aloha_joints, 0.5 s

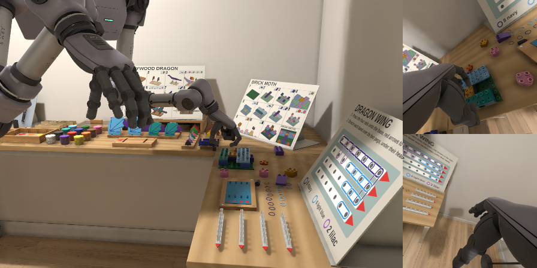R joints 7 24 133 21 -101 16, 451 -330 308, 0 0 -100, 100 0 0, 96, tips 15 -12 123, 26 105 124, 5 106 125, -16 106 122, -40 102 103. L joints -17 -1 112 -21 -69 34, 351 324 71, -10 1 -99, -84 -54 8, 23, tips 16 -20 109, 23 -73 111, 5 -44 74, -11 -40 66, -27 -38 59. Torso joints 633. Base. Camera 838 -745 414, -46 85 -25, 88 48 -1
[-0.300, -0.012, 1.951, -0.375, -1.206, 0.595, 0.24, 0.016, -0.020, 0.109, 0.023, -0.073, 0.111, 0.005, -0.044, 0.074, -0.011, -0.040, 0.066, -0.027, -0.038, 0.059, 0.130, 0.415, 2.329, 0.363, -1.758, 0.284, 1.00, 0.015, -0.012, 0.123, 0.026, 0.105, 0.124, 0.005, 0.106, 0.125, -0.016, 0.106, 0.122, -0.040, 0.102, 0.103, 0.633, 0.000, 0.000, 0.000]

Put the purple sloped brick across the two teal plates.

[-0.300, -0.012, 1.950, -0.375, -1.205, 0.595, 1.00, 0.015, 0.011, 0.123, 0.026, -0.104, 0.125, 0.005, -0.102, 0.125, -0.011, -0.040, 0.065, -0.027, -0.038, 0.059, 0.130, 0.414, 2.329, 0.363, -1.758, 0.284, 1.00, 0.015, -0.012, 0.123, 0.026, 0.105, 0.124, 0.005, 0.106, 0.125, -0.016, 0.106, 0.122, -0.040, 0.102, 0.103, 0.633, 0.000, 0.000, 0.000]
